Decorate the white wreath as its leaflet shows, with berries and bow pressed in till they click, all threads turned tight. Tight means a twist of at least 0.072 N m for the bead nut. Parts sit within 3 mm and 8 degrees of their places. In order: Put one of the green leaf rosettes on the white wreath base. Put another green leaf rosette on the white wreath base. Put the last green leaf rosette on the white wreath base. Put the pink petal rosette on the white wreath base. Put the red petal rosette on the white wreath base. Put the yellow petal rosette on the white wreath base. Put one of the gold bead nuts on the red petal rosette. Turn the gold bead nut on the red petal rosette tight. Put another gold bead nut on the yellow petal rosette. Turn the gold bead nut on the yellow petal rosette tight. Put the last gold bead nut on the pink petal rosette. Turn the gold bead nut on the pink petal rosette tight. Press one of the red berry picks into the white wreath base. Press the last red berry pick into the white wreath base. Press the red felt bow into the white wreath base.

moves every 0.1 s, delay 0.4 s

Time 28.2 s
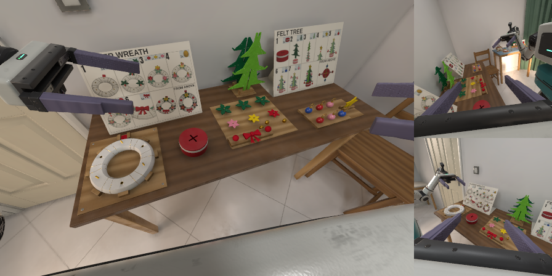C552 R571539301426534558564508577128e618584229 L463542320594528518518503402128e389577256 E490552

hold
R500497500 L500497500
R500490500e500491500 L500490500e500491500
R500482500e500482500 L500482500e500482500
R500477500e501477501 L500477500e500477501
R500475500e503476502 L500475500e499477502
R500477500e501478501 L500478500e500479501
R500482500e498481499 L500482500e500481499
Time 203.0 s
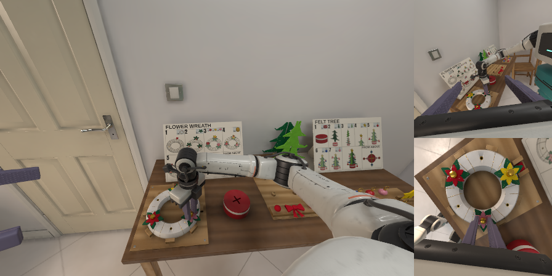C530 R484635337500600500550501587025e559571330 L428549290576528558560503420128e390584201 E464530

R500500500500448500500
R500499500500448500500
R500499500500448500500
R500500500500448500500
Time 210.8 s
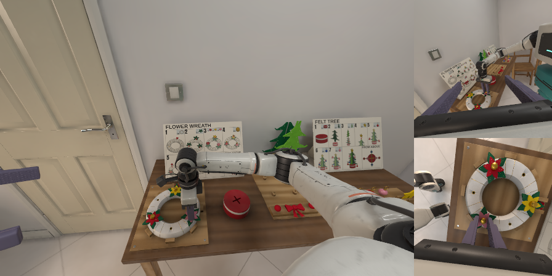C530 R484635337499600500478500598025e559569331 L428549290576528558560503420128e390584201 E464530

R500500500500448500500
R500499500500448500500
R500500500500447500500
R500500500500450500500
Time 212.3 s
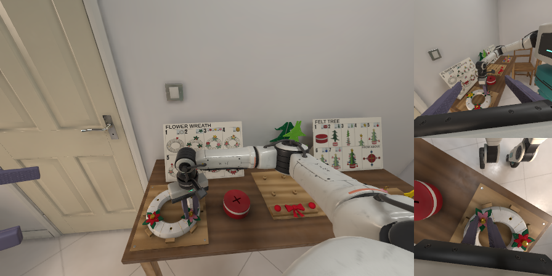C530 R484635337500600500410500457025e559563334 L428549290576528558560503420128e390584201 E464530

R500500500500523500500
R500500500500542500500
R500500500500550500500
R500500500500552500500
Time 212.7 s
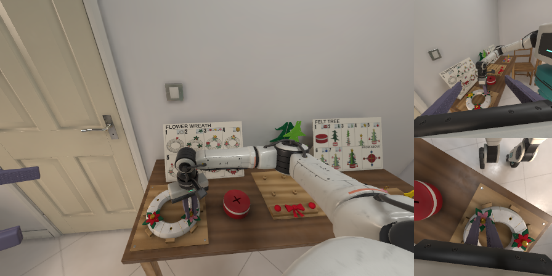C530 R484635337500600500410500457017e559563334 L428549290576528558560503420128e390584201 E464530

R500500500500552500500
R500500500500552499500
R500500500500552499500
R500500500500553500500
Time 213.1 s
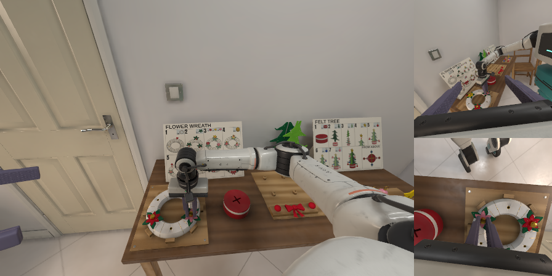C530 R484635337500600500402500519017e559565333 L428549290576528558560503420128e390584201 E464530

R500500500500553500500
R500500500500552500500
R500500500500552500500
R500500500500552500500
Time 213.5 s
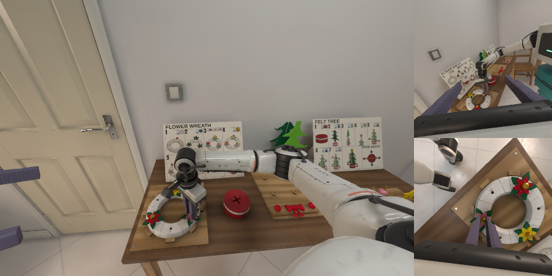C530 R484635337500600500437500578017e559567332 L428549290576528558560503420128e390584201 E464530

R500500500500552500500
R500500500500553500500
R500500500500553500500
R500500500500553500500
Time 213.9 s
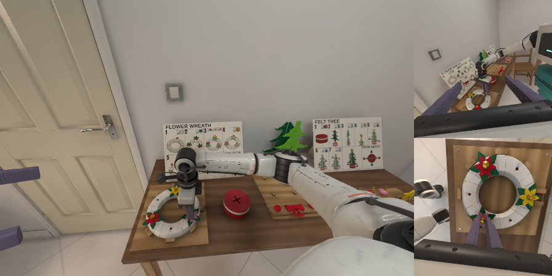C530 R484635337500600500522500597017e559571331 L428549290576528558560503420128e390584201 E464530

R500500500500553500500
R500500500500553500500
R500500500500553500500
R500500500500552500500
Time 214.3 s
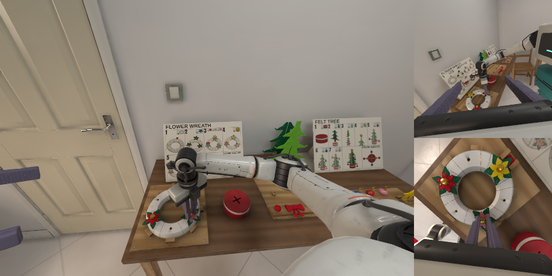C530 R484635337500600499580501560017e559573330 L428549290576528558560503420128e390584201 E464530

R500500500500544499500
R500500500500534499500
R500500500500522500500
R500500500500513500500
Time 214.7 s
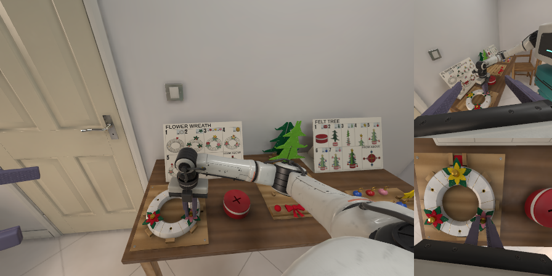C530 R484635337499600500599501485018e558577328 L428549290576528558560503420128e390584201 E464530

hold
R500500500500502500500
hold
hold
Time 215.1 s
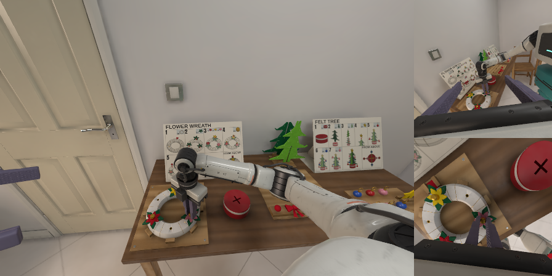C530 R484635337500600500577500436017e557580326 L428549290576528558560503420128e390584201 E464530

R500500500500516500500
R500500500500530500500
R500500500500523500500
R500500500500510500500
R500500500500504500500
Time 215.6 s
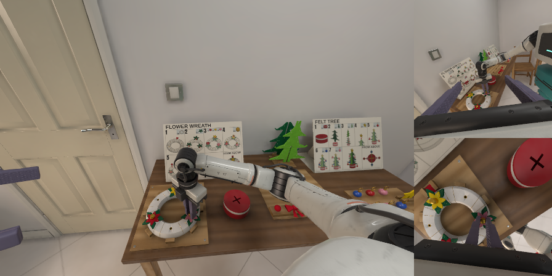C530 R484635337500600500575500434017e557580326 L428549290576528558560503420128e390584201 E464530

hold
hold
R500500500500500500510
R500500500500500500508
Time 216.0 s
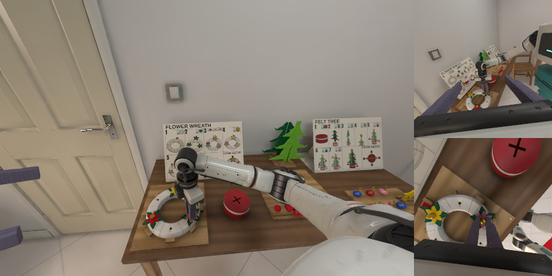C530 R484635337500600500551500414017e557582325 L428549290576528558560503420128e390584201 E464530

hold
hold
hold
hold
R500490500500499500513
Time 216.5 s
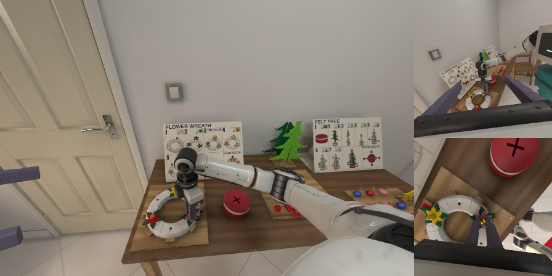C530 R484635337500600500550500414025e557582325 L428549290576528558560503420128e390584201 E464530

R501480500501497499500e499488507
R510472501502490497500e505475513
R521471502503482495500e514467515
R535480504504479495500e529467511
R546493505504479495500e541474503
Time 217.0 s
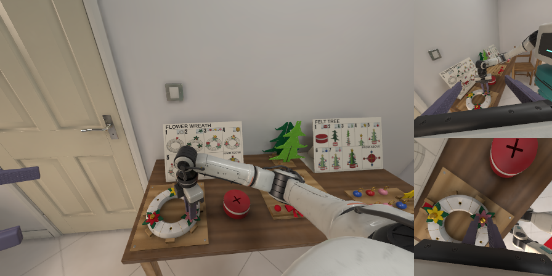C530 R484631337500600501552500415026e556580326 L428549290576528558560503420128e390584201 E464530

R551499505505479495500
R551500505505480495500
R550501505505480496500
R550501505505480497500
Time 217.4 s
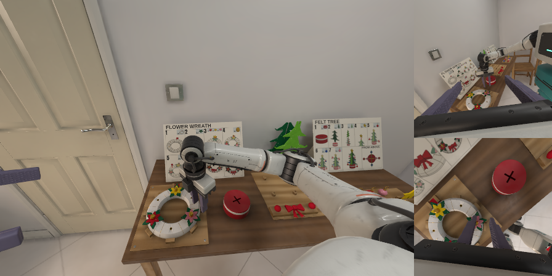C530 R499623339506599508575501434038e569567331 L428549290576528558560503420128e390584201 E464530

R551500505506481497500
R550500505506481497500
R550500505506480498500
R550500505506481499500
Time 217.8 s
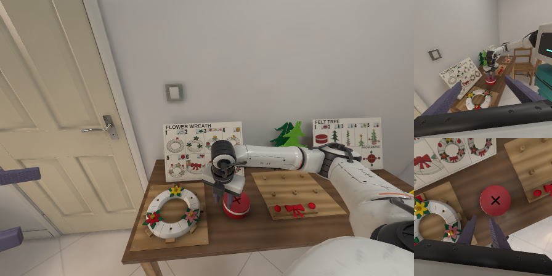C530 R521623341508598519592501460038e591559324 L428549290576528558560503420128e390584201 E464530

R550500505506481499500
R549500505506481500500e528447447
R548500505506481501500
R546501505506481501500
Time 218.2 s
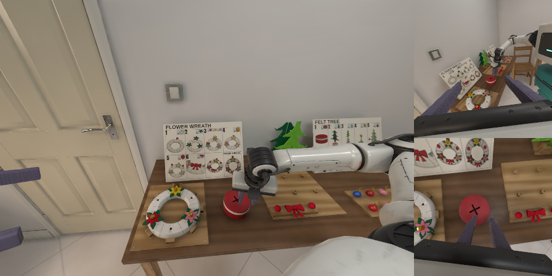C530 R543623343503595530599500489038e612540307 L428549290576528558560503420128e390584201 E464530

R538508504506485501500
R526515503504489501500
R514517501
R505514501501498500500
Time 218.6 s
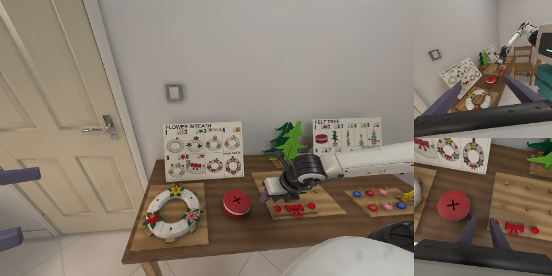C530 R562623345494592538599500515038e620523290 L428549290576528558560503420128e390584201 E464530

R500508501
R500503500
hold
hold
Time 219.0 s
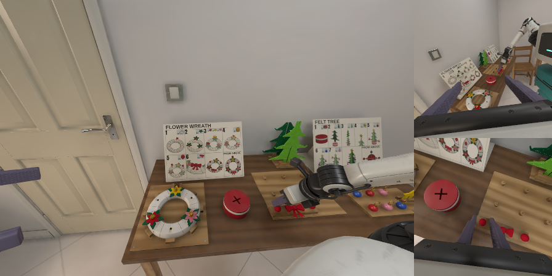C530 R572629346488590541596500529038e621516282 L428549290576528558560503420128e390584201 E464530

hold
R500505500
R500511500
R500514500
R500514500
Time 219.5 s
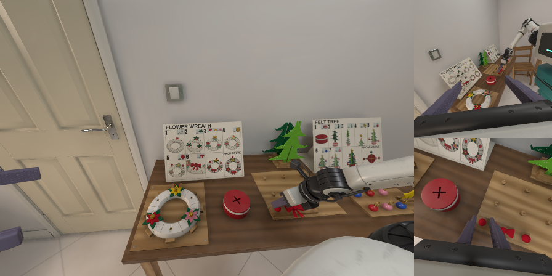C530 R572631346487590541596500529038e621517282 L428549290576528558560503420128e390584201 E464530

R500511500
R500507500
R500503500
hold
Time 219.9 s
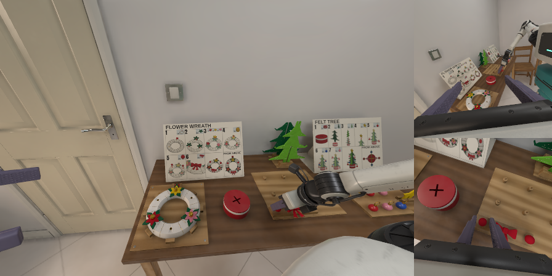C530 R572635346487590541596500529038e622520284 L428549290576528558560503420128e390584201 E464530

R500500499499500500500
hold
hold
R500500501500500500478
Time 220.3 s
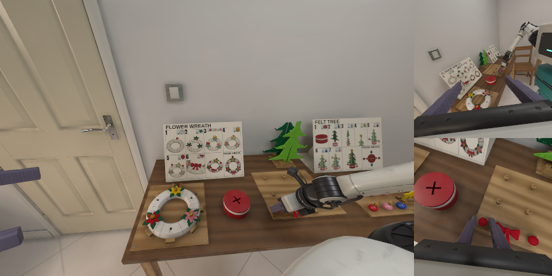C530 R572638346487590541596500529038e622523286 L428549290576528558560503420128e390584201 E464530

hold
hold
hold
hold
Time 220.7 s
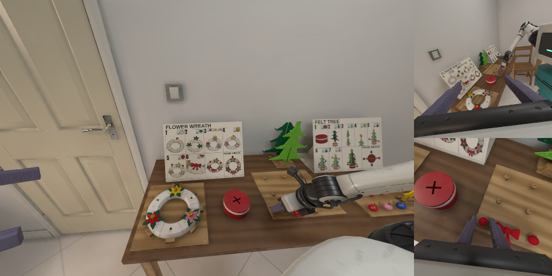C530 R572638346487591540596500529038e622523286 L428549290576528558560503420128e390584201 E464530

hold
R500499500
R500492500
R500483500
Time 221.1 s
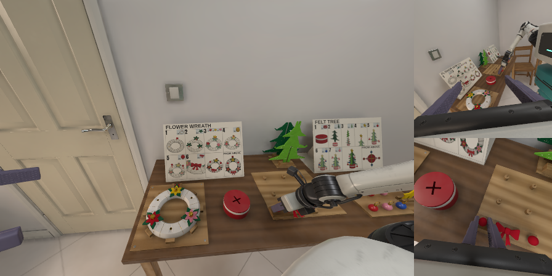C530 R572638346487591540596500529023e622523286 L428549290576528558560503420128e390584201 E464530

R500473500
R498466499
R486464501
R471467503
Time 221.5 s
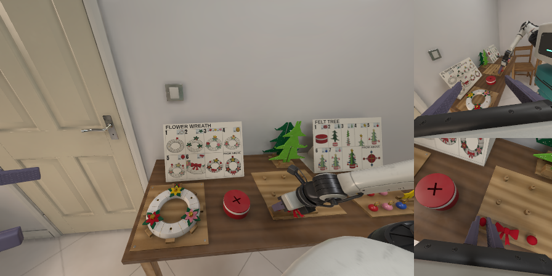C530 R572634346487591541596500529019e622520284 L428549290576528558560503420128e390584201 E464530

R459481504
R450494504
R446500505
R446500506
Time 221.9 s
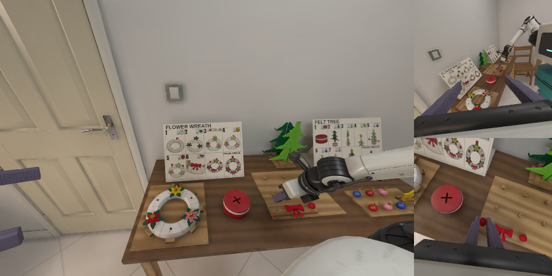C530 R568621346488591541596500529019e621513280 L428549291576528558560503420128e390584201 E464530

R446500505
R447501505
R447501505
R446500505
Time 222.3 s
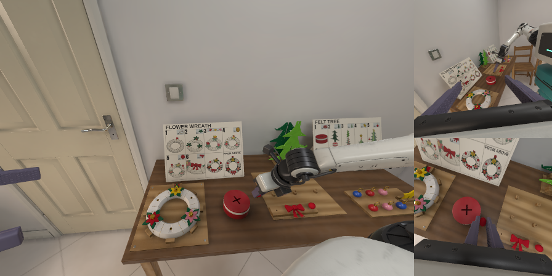C530 R543618348488591540596500529019e618529298 L428549290576528558560503420128e390584201 E464530

R446500504
R446500504501501500500
R446501504
R446501504
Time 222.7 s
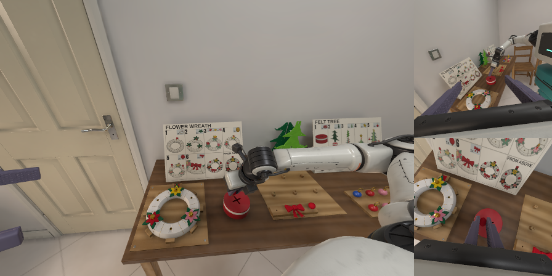C530 R519618350488591540596500529019e602553317 L428549290576528558560503420128e390584201 E464530

R446500505e445516515
R446500505e446509512
R446500504
R446500504
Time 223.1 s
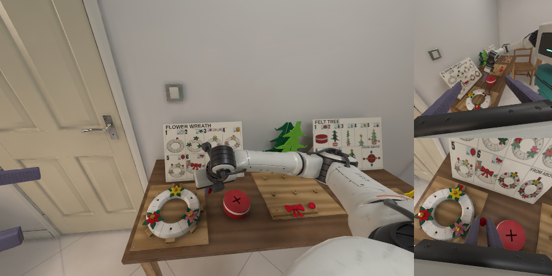C530 R499618352488591541596500528019e584565325 L428549290576528558560503420128e390584201 E464530

R447500504
R447501505
R450503504
R455507504
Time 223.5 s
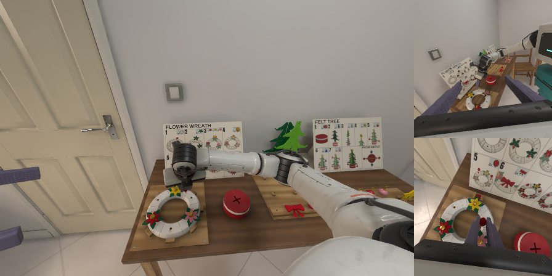C530 R474618354489591541596500528019e559570331 L428549290576528558560503420128e390584201 E464530

R469517503
R484526502
R494524501
R499517500
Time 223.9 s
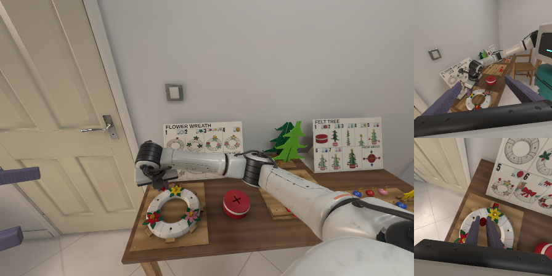C530 R452619356489591541596499528019e536570330 L428549290576528558560503420128e390584201 E464530

R500510500
R501504501500500501500
hold
R500500500
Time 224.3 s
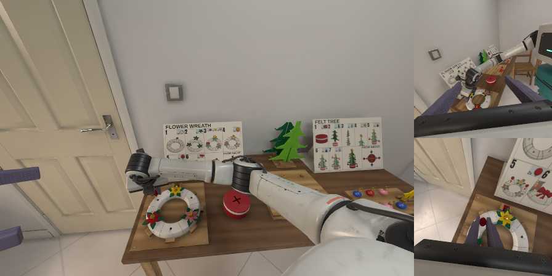C530 R445628357489591541596500528019e528572326 L428549290576528558560503420128e390584201 E464530

hold
R500500500500500500504
hold
hold
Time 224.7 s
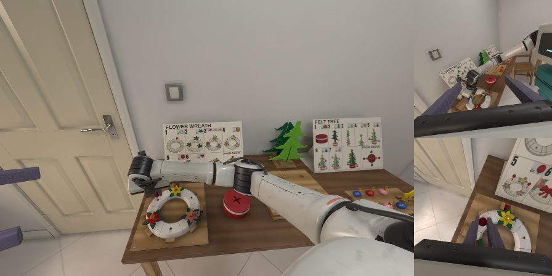C530 R445630357488590541596501528023e529574326 L428549290576528558560503420128e390584201 E464530

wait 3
R501504500
R501509500
R500510500
R499509500
R500508500
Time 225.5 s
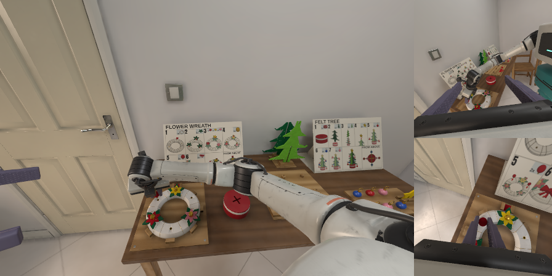C530 R445630357487590541596501528024e529574326 L428549290576528558560503420128e390584201 E464530

R500506500
R500503500
hold
hold
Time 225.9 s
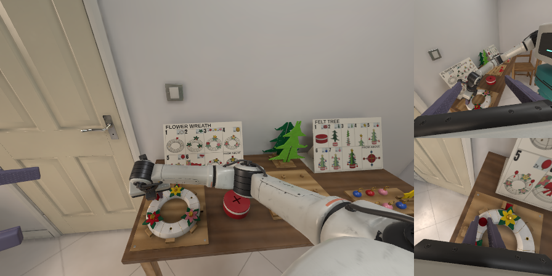C530 R445634357488590541596501528024e529575325 L428549290576528558560503420128e390584201 E464530

R500503500
R500507500
R501509500
R501512500
hold
